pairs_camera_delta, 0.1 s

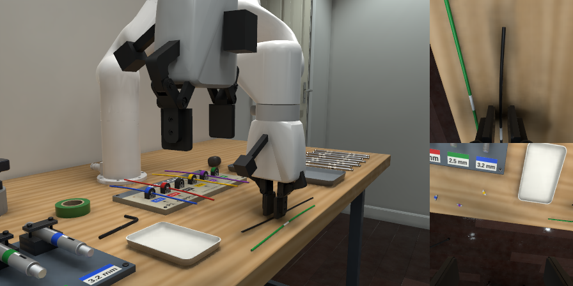R -14 -12 385, 0 99 15, 45 -13 88, 89. L 108 107 651, 0 99 15, -75 -10 65, 14. Camera 1033, 0 -99 -15

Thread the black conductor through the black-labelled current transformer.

R: position x=+0 y=+0 z=+0 | L: position x=+0 y=+6 z=+1 rotation rx=-0.1 ry=+0.1 rz=-0.2
